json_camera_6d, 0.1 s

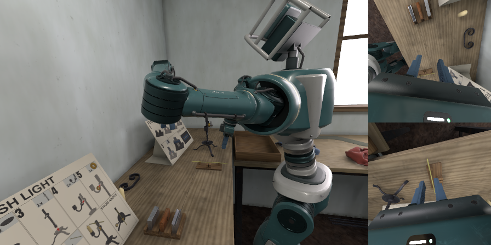R 216 124 946, -18 94 31, -22 26 -94, 23. L -63 12 672, 8 97 24, -74 -11 66, 40. Base. Camera 498, -7 -97 -25
{"right": {"position": [0.216, 0.124, 0.946], "rotation": [0.959, 0.236, -0.156, -0.218, 0.265, -0.939], "gripper": 0.023}, "left": {"position": [-0.063, 0.012, 0.672], "rotation": [-0.670, 0.231, -0.706, -0.739, -0.110, 0.665], "gripper": 0.040}, "base": [0.000, 0.000, 0.000]}

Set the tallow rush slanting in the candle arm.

{"right": {"position": [0.219, 0.158, 0.953], "rotation": [0.954, 0.238, -0.184, -0.245, 0.262, -0.934], "gripper": 0.023}, "left": {"position": [-0.063, 0.012, 0.672], "rotation": [-0.670, 0.231, -0.706, -0.739, -0.110, 0.665], "gripper": 0.040}, "base": [0.000, 0.000, 0.000]}
